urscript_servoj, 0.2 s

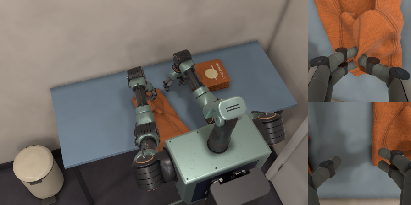R joints 43 -11 60 -3 -100 -91, 636 -117 102, 6 10 -99, -14 99 9, 59, tips 0 -39 145, 12 38 147, -12 38 147. L joints 45 -15 53 5 -96 -89, 620 30 86, -2 -28 -96, 19 94 -27, 0, tips 0 5 142, 12 -8 145, -12 -8 145. Torso joints 746. Base. Camera -352 390 1616, 51 -20 -84, -36 -93 1
servoj([0.7576, -0.1954, 1.0547, -0.0499, -1.7482, -1.5908]) # right
rq_move(135) # right
set_thumb([0.000, -0.039, 0.145]) # right
set_index([0.012, 0.038, 0.147]) # right
set_middle([-0.012, 0.038, 0.147]) # right
servoj([0.7795, -0.2704, 0.9194, 0.0869, -1.6767, -1.5610]) # left
rq_move(255) # left
set_thumb([0.000, 0.005, 0.142]) # left
set_index([0.012, -0.008, 0.145]) # left
set_middle([-0.012, -0.008, 0.145]) # left
set_torso([0.746])
set_base([0.000, 0.000, 0.0000])

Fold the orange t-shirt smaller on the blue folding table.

set_middle([-0.012, 0.037, 0.147]) # right
servoj([0.7808, -0.2719, 0.9121, 0.0901, -1.6717, -1.5686]) # left
set_thumb([0.000, -0.010, 0.133]) # left
set_index([0.012, 0.007, 0.138]) # left
set_middle([-0.012, 0.007, 0.138]) # left
set_base([0.000, 0.000, -0.0004])
